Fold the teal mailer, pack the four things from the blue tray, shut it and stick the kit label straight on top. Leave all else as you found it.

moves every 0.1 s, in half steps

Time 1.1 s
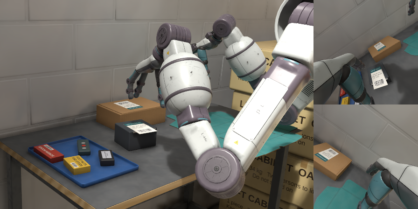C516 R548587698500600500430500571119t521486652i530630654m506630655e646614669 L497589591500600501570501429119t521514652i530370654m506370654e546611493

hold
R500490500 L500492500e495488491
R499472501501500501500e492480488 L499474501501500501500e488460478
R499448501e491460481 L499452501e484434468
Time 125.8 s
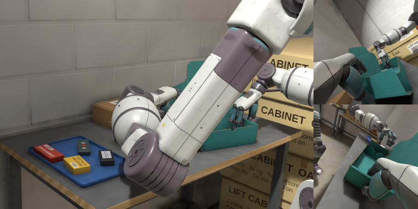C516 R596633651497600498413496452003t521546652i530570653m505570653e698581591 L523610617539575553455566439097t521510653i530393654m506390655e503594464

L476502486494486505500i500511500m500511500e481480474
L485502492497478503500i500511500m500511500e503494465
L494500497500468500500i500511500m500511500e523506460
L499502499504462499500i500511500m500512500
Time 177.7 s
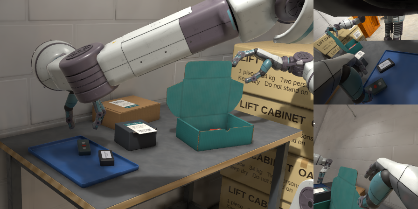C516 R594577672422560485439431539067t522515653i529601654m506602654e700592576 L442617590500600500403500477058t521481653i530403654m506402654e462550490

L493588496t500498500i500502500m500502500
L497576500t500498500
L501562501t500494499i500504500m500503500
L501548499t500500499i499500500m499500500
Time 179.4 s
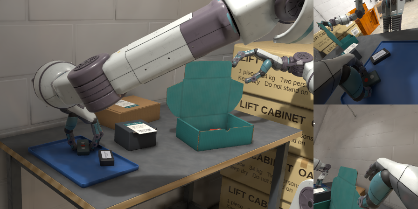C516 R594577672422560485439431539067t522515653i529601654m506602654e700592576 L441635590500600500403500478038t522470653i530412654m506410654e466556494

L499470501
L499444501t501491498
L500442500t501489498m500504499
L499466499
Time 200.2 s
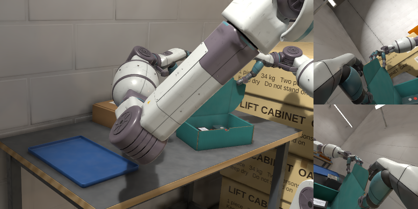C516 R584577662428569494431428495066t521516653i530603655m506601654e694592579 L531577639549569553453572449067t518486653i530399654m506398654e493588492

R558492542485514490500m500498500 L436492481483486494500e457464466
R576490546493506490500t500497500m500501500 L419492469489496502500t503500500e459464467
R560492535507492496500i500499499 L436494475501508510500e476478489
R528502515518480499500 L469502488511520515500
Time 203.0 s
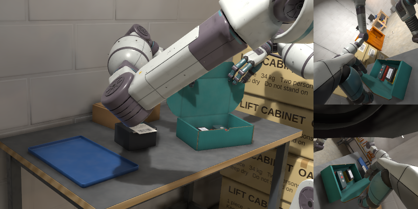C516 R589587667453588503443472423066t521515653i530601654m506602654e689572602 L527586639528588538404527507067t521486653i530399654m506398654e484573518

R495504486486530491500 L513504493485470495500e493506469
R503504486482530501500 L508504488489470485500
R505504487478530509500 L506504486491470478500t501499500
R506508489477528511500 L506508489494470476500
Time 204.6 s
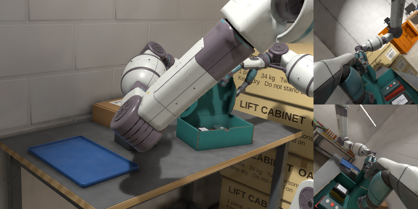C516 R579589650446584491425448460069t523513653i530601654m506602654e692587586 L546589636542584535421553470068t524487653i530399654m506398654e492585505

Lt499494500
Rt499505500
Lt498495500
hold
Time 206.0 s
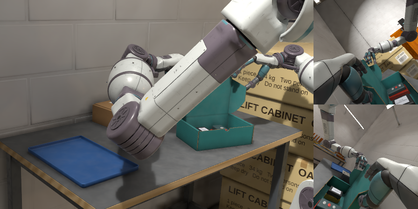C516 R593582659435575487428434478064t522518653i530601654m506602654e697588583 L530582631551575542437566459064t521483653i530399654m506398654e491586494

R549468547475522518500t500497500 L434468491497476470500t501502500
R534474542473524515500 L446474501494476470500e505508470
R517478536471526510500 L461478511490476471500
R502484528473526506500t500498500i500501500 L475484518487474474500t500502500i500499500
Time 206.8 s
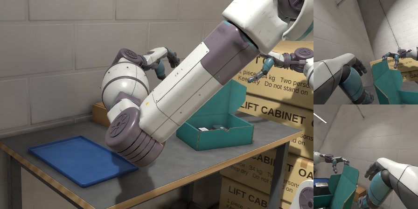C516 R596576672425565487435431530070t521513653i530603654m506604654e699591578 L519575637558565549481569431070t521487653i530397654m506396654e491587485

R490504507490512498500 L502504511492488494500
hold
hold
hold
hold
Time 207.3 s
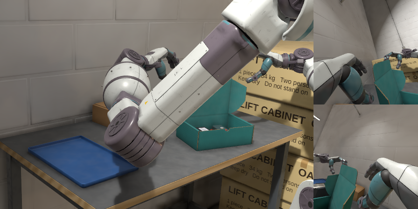C516 R595576672425565488435432534070t521513653i530603654m506604654e700592577 L519576638558565550484568429070t521487653i530397654m506396654e490586484

R465516478507496499500t500499500i500501500m500501500 L532512514503502503500t500502500i500498500m500499500
R436528461511492500500t500498500i500502500 L560522526506504503500
R438524462505494509500m500501500 L559520525509506495500m500499500
R465504480495498518500 L533504515513506488500
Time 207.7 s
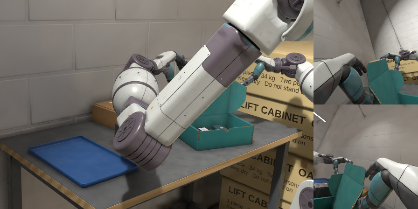C516 R585580667423563488437428529074t521511653i530605654m506605654e694595574 L528579642560562551483572432073t521489653i530395654m506395654e495590488

R475494485496496525500 L527494511517508486500
R472494485502492523500 L531492512520510489500
R479496489504492516500 L521494511516506493500
Rt501502500 L508498506t502497500
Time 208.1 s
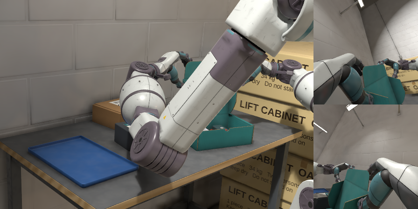C516 R581578664416552484446420526076t520508653i530605654m506605654e687598571 L532577644566552554485580442077t519492653i530395654m506395654e506597493

R496500498 Lt503496500
Rt503504500 Lt503495500
R497500497501500499500t503504501i500501500m500501500 L504500499500502500500i500499500m500499500
R495502491511494498500 L509500497505508509500t504495500
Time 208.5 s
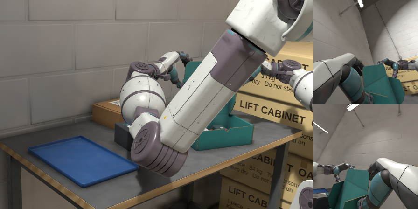C516 R581578664416553484445420525076t520508653i530605654m506605654e686598571 L533577643566553554483580442076t520491653i530395654m506395654e506597493

R492500486521488496500t504504501 L514500495509512519500
R491502481526484495500m500501500 L519500494512516524500t504495501m500499500
R492502480527482494500i500501500m500501500e506484521 L519500494513516526500t504496501i500499500m500499500
R491502478529482492500i500501501 L519500494515518525500t503496501
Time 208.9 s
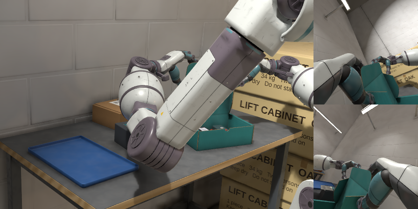C516 R580578660420559486440420504077t523509654i530606654m506606654e687596574 L536577642562559552464580452077t523491653i530394654m506394654e504595496

R489502480529482492500m500501500 L517502492512516524500
R489506483523486492500 L516504496509514522500
R489506488520488492500t500504500 L513506499506512521500t500495500e477482513
R489508488519488491500t498502500i501501500 L513508499504512519500t499496500
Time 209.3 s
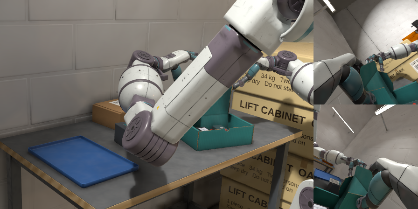C516 R579579658425565489436424485078t525509654i529608655m506607654e688593578 L538578640557566550447575461076t525490653i530393654m506394654e500592499

R490510490519488488500t498504500i501498500m500498500 L513508502502510520500t498496500
R489514488520488484500t497506500i501497500 L515512502502510526500t497497500
R489516488525488480500t497505500 L515514502502512531500t496497500
R491520487528488480500 L514516500503512533500t495498500
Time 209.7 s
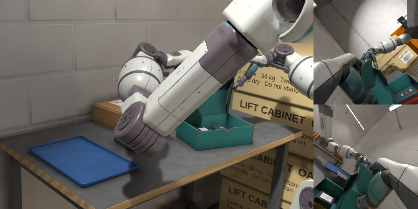C516 R578581656432573493431433473075t525512654i529609655m506605654e689590582 L540580640548574547434566465075t525489653i529393654m506394654e495588501

R492520488529486481500t497501500i501498500 L511518500503514533500
R493518490526484484500t497500500 L510516499505516528500t494499500
R493514493522484485500t498498500i501500500m500501500 L507512499503516524500t494500500
R495514491519484485500t497498500 L506512500504516521500
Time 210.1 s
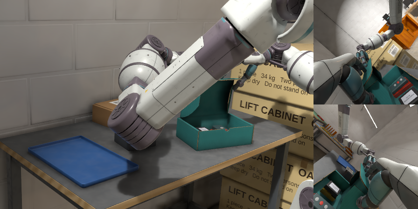C516 R578584654442581501427449454075t524511654i528609654m506605654e691587586 L542583638536582545418551474075t523489653i529392654m506394654e490583504

R496512493519486488500 L504510499502514520500t494501500i501501501
R499510496512490492500t498499500 L503510500502510514500i501502501
hold
Rt499503500i501497500 Li501503500
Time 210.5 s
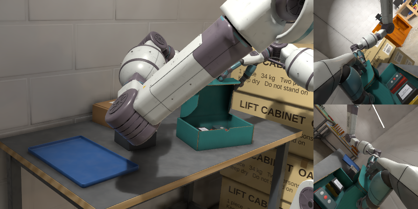C516 R578585653445584504428455448079t522508653i529610654m506606654e692585588 L542583638532584544413544479077t521491654i529392655m506394654e488581507

Rt499505500i501496500m500499500 Lt499498500i501500500m500501500
Rt499506500 Lt500494500i500502500m500502500
Ri501496501m500498500
R499504501497504500500m500499500 L503506500500502503500t500496500i500502500m500501500
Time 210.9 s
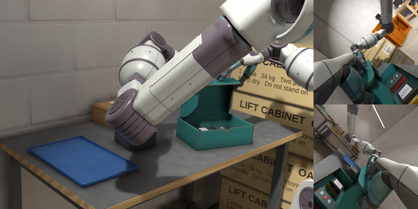C516 R578584653446584503428455448077t522509653i529609655m506605654e692585588 L542583638532584544413544479076t521490654i529392655m506395654e488581507

R497502503489516502500t499502500i501499500m500502500 L510506496498506507500t500499500i501500500m500497500
R498500504483528502500t500497500i500502500m500506500 L517508492500510511500t500504500i501498500m500494500
R499500501480534499500t500495500i500504500m500507500 L522510488500512511500t500505500i501497500m500493500
R499502501482536498500 L519512485501510510500t500504500i501497500
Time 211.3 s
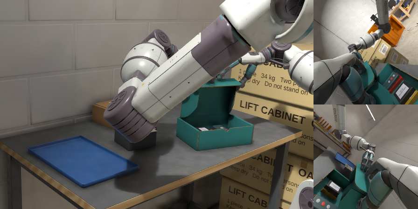C516 R577584653446584504419450469085t522505653i530610655m506611654e694588584 L545584636529586542409538484087t521497653i529389655m506389654e487580508

R499508501486536494500t499497500 L515514484503510509500
R499512499490534490500 L513518479505512509500
R497514494493532487500 L512518475505514509500t499498500
R501522483499522484500t500501500 L514524468508516509500t500496500i501502500m500501500
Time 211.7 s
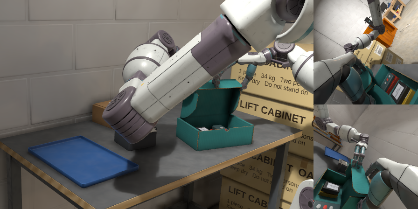C516 R578585653454588510411454492090t520502653i530614654m506612654e698590579 L548586631528586544406534493091t521499653i529386654m506388654e487579506

R507540463511506479500t501503500m500499500 L517534454511520512500t500492500i500505500m500502500
R515562448516496479500t501507501i500494501m500498500 L519550438514522512500t500492501
R523582440513496485500 L518564428517522509500i500504500m500504500
R529592449503502494500 L512568434516514499500
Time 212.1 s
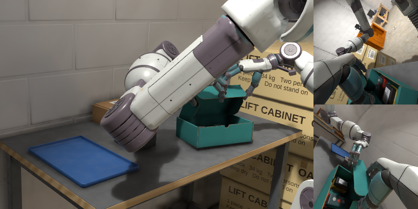C516 R583593641457589517410459487090t521507654i531623653m506610654e706593571 L552597618529582549404527510081t522492654i530391654m506391654e486581495

R531584477491510505500 L497554453510504485500
R534552501485514516500i499488501 L484536471508496473500t500503499i500497500m500498500
R537540507481514523500m500499500 L481532477508494468500t500505499m500497500
R537536501481508526500t500496499i499500500m500502500 L480536475512496466500i500497500
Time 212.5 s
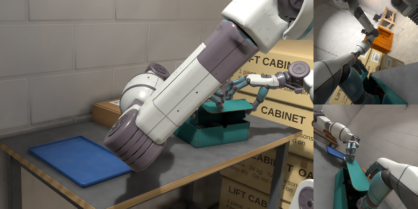C516 R589604640446583511416445500081t521509654i530610655m506610654e711598557 L550604612542572555411544511084t521495653i530389654m506390654e491587480

R535534503485502528500 L478532477517498465500t500502500
R528530507486500529500i500501500 L479528484517500465500
R519528509486500532500 L485526492517500465500
R512522508486500532500 L492522500515500467500
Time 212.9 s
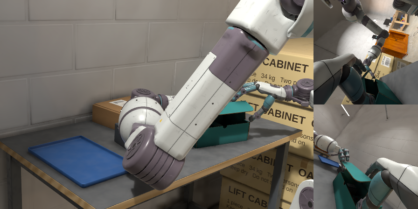C516 R593608641429570504430429507087t521505653i530614654m506612654e709603548 L546608609558552563424563517086t521496653i530389654m506389654e502595473

R504518502488500525500i500497500 L501518501512500472500
R499514499491500517500 L504510502508500482500
Rt501497500i500497500
hold
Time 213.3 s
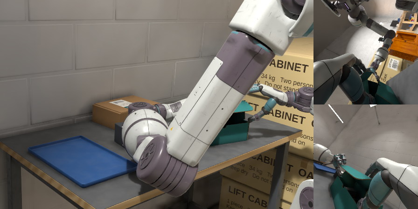C516 R594608641423563500437423511084t520508653i530613654m506612654e705605544 L547610609563542565432570521086t521496653i530389654m506389654e510600474

Rt502495500
Rt502494500i500497500
hold
Rt503493500
Rt503492500 L498500504
Ri501497501
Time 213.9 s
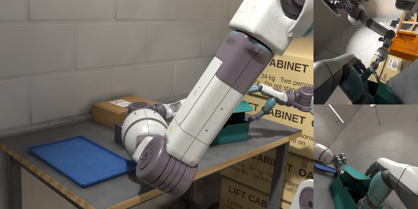C516 R594608641423564500437423511084t520507653i530612654m506612654e705605545 L547610609563542565432570520086t521496653i530389654m506389654e510599474

Rt504491500
hold
Rt504490500
Ri500498500
Rt504489499 L504492510491492508500
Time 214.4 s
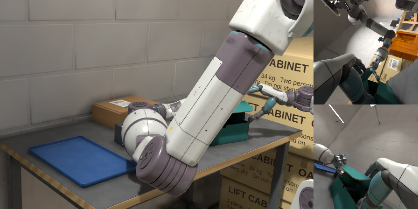C516 R594608641423564500437423510084t520507654i530611655m506612654e705605545 L547610610562543565431570520086t521496653i530389654m506389654e510599474

L509484519485484516500e471482483
Rt505488499i499498500 L509486522485486514500
Rt505488499 L506498519491492503500
Ri499499500 L498508513500494489500
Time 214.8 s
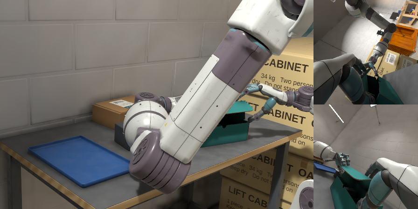C516 R594608641423564500437423510084t521506653i530611655m506612654e705605545 L548608613554552566426567508086t521496653i530389654m506389654e506597473

Rt505487499i500499500 L494514505506496480500
R492512500502498496500t505487499 L494514500505498485500
R487506504503498486500 L500510503503500492500
R486502508502498479500t505486498 Lt504504500
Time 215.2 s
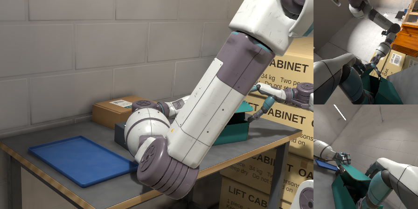C516 R592608641428569501431428508087t522504654i530611655m506612654e707604547 L547609613557546568431572509082t518492653i530389654m506389654e511600472

R488500511502500479500 Lt505505500
R487500512508496482500 Lt505506500
R484502515515490486500t500491499i501500500 Lt505507500
R481504518517486489500t497504501 Lt506508500
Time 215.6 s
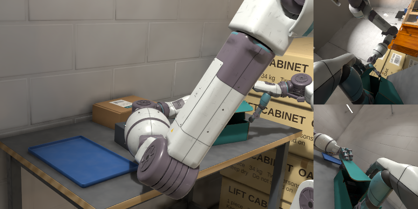C516 R590608644437577503423437501098t525492652i530611655m506612654e708600555 L547609613556546569431572509083t519493653i530389654m506389654e511600472

R481504518516486491500t496509501
R485508514509490495500t497511501 Lt506508500
R493510510503494503500i499500500 Lt507509500
R500514506495498513500
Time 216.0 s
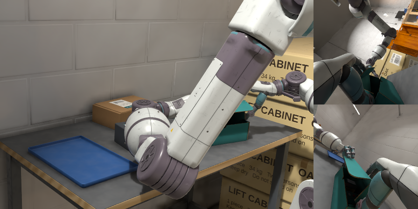C516 R588609646437578504422437492089t522502653i530612655m506612654e706599560 L547608613556546569431572509084t520493653i530388654m506389654e511600472

R505514506491500517500 Lt507510500
R504512504t500502500
R500510503496500504500t501501500
Lt508510499
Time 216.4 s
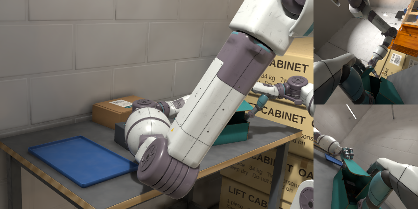C516 R589609647433574501426433495086t520505653i529612654m506612654e704600559 L547608613556546569431572509084t520494654i530388654m506389654e511600472

hold
Rt502499500 Lt509511499i500499500m500499500
Rt502498500i501500500m500501500 L507512507493502507500t509512499
R493508501t502498501i501499500 L511514509489502518500t509513499m500498500
R493506501501500501500t502496501i501501500 L514514509485502525500t510514498i500499500
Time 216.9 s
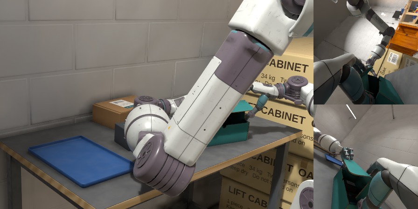C516 R589609647433574501426433495087t520505653i530612654m506612654e704600559 L548609614553552567426567507086t520494653i530387654m506388654e507598472

R493508501t502496501m500501500 L514516509485502525500t509514498
R493508501i500501500 L512518508486502524500t510515498e454472515
R493508501499500501500t502496500 L510518507488504522500t510514499e458472517
Rt502495499 L507520504488504522500e464476520
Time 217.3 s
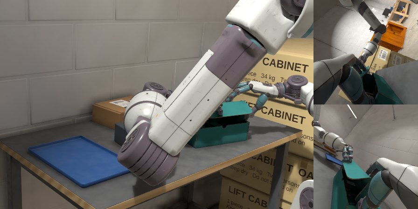C516 R588609647434575501425434494088t521505654i530613654m506613654e704600559 L551610614543566562415552503088t520496653i530386654m506387654e498592475

L507520507488504522500t511514499
Rt503495499 L507522507482500525500t510514498
L508522512477494525500t511515498
R496508501500502503500t503494500 L505522514477486522500t512515498m500501501
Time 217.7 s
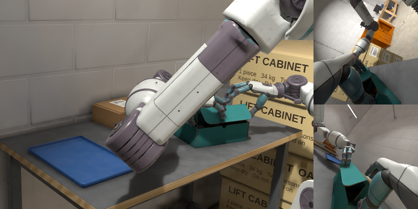C516 R588609647434575501425434494088t521504653i530613654m506613654e704600560 L552613615529579554406535499097t526503653i530386654m506385654e491586481

R496508501501504504500t503494500 L504516519481480518500t500503500i500501500m500501501
R497506500504504504500 L502506517485478514500t493489502i500504501m499502501
R499506499t503495500 L504506513488480511500t492485502m499502500
R497506494509498497500 L505506509492488512500i500504500m499502500
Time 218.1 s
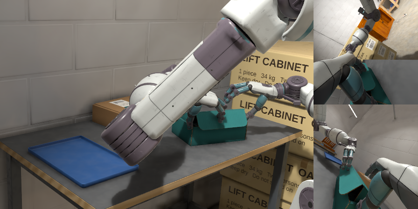C516 R588610647433574504426433494093t521499653i530613654m506613654e704601558 L552615617514587548405525483096t524504653i530389655m507385654e489585484

R493508490513494491500t503499500 L505510506494496517500t498490501
R492508488516492488500t503501500 L506512503492500521500
R495510488517492486500t503502500 L506514503492502521500
R495510488517490486500t503504500 L506512503494502517500i500499500m499503500
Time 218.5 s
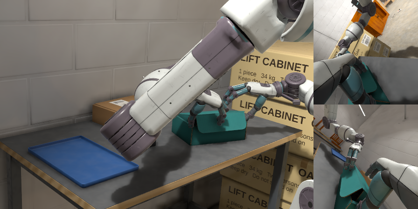C516 R587611645439579510421441483095t521498653i530613654m506613654e706599560 L553616618502590544402511482090t522499653i530392655m507386654e488584489

R493510490516490485500t503504500 L504512502495504513500i500498500
R492510488518490484500t503504500 L503512500497506511500t500496500i500497500m499501500
R493510490518490484500t503505501 L503510500498506510500t500497500
R496508493510494490500t503505501
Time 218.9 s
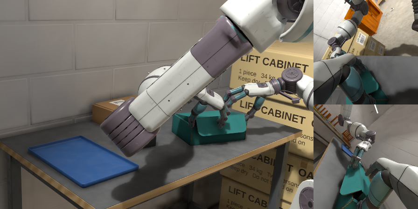C516 R586613643448584517416454470093t522500653i530613654m506613654e708597563 L553617617495590542401502485090t522499653i530389655m506387654e487583492

Rt503505501 L501508501499500501500i500499500
Rt502505501 Lt500498500
Rt502506501 Li500499500
L500504500
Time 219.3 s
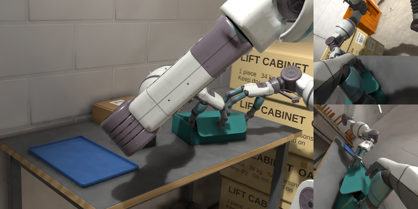C516 R586613643449584518416456468092t522501653i530613654m506613654e708596564 L553618617495591542401501485091t521499653i530388655m506387654e487583493

R500502503500504497500t502506501 L502486490490494504500
R504500507500508494500t502506501 L508466479480486508500
R508498512500510492500 L513448482479476501500i500499500m500500501
R511498515500510492500 L516444491483470491500
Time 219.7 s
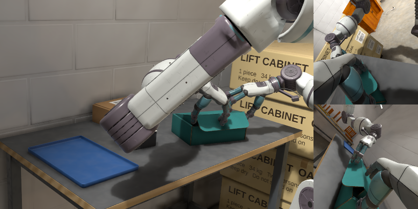C516 R587613645453586520413459472087t523506654i530613654m506613654e709596564 L554612614489594532403497476089t521497653i530388655m506387654e487582496

R514498515500508492500t499499499 L516448499489468485500
R518498516500506492500t498497499 L517452506492468483500
R525498518500504492500t498496499 L518458513495468483500
R528496521499502493500i499500500 L519462518495466483500
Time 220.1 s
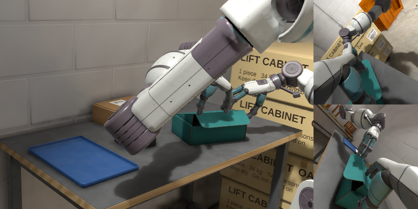C516 R591612648460589522410465476089t522504653i530614654m506613654e711594566 L558601615494597524411506455089t521497653i530387655m506387655e489584498

R521492519497502497500 L516468520495466486500
R509486516494506503500 L516472523495466486500e536528513
R501486510493508504500i500499500 L516476526496466487500
R500486508491508505500 L517484527496466487500
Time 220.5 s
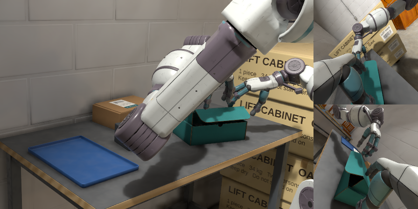C516 R594610651460589521409464480090t522503653i529614654m506613654e712592568 L562595619499598519426512434089t521497653i530387655m506387655e496589501

R500488508491508505500 L513490532495464488500
R501490510493508504500i501499501 L512494533495464488500
R500492508494510505500 L510498534495464491500
R498490507494510505500 L512504536493466493500
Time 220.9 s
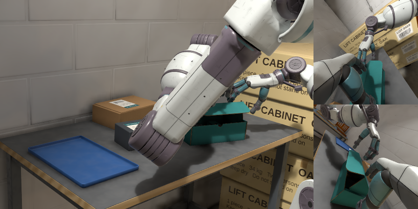C516 R594607653458589518409460488090t522503653i530613655m506613654e711593568 L564593626503599515446515417089t521497653i530387655m506387655e505594505

R498492504491508505500i500499500 L510508537495464494500
R500490506493508504500 L509508536495466494500
R501496504496506504500i500500499 L505508523497478497500
L501504510
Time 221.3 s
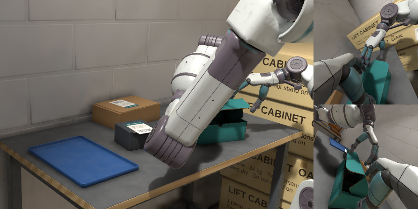C516 R594605654456588516410456495090t522503653i530612655m506613654e711594567 L566595632505599512466513407089t521497653i530387655m506387655e514598510

L500502500500498500500
hold
L500500500
hold
